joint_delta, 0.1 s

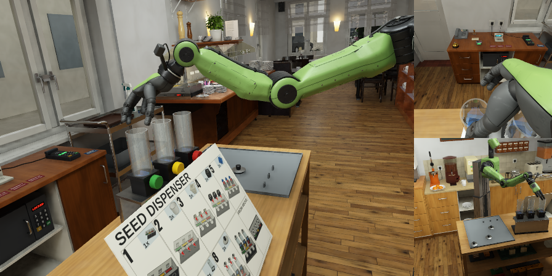R joints 66 17 55 -77 58, 778 -353 340, 44 30 -85, 50 -86 -5, 78, tips 15 0 125, 24 93 125, 6 93 125, -10 40 66. Torso joints 822. Base. Camera 842 440 519, -29 -91 -30, -94 33 -8

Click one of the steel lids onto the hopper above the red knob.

R518514494474492499t500500500i500500500m500500500r500500500
